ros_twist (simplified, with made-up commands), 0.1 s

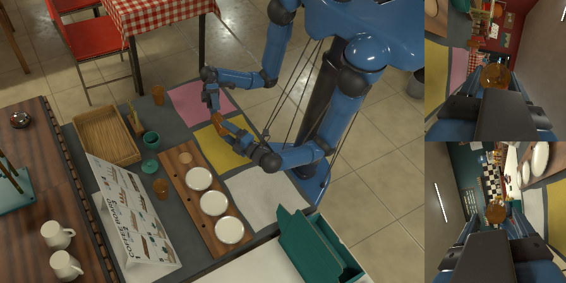R 455 -45 1000, 34 94 0, 0 0 -100, 73. L 462 36 999, 34 -94 0, 0 0 100, 61. Base. Camera 949 785 2130, -30 -51 -81, -88 47 3

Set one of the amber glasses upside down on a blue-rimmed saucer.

right_twist: {linear: {x: -0.005, y: 0.094, z: -0.002}, angular: {x: 0.00, y: 0.00, z: 0.00}}
right_gripper: {position: 0.071}
left_twist: {linear: {x: 0.000, y: 0.000, z: 0.000}, angular: {x: 0.00, y: 0.00, z: 0.00}}
left_gripper: {position: 0.056}
cmd_vel: {linear: {x: 0.000, y: 0.000}, angular: {z: 0.00}}
